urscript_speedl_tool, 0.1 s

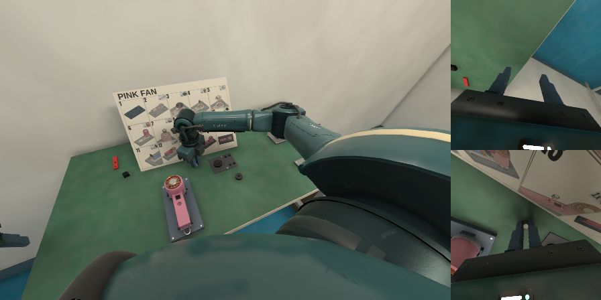R -122 486 407, 0 100 1, 43 -1 90, 11. L -482 390 75, -24 94 23, -74 -2 -67, 60. Base. Camera 502, 0 71 71, 100 0 0

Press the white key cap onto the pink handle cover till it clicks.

speedl(in_tool([0.000, 0.000, 0.000, 0.00, 0.00, 0.00]), a=5) # right
rq_move(254) # right
speedl(in_tool([0.000, 0.000, 0.000, 0.00, 0.00, 0.00]), a=5) # left
rq_move(116) # left
set_base([0.000, 0.000, 0.00])
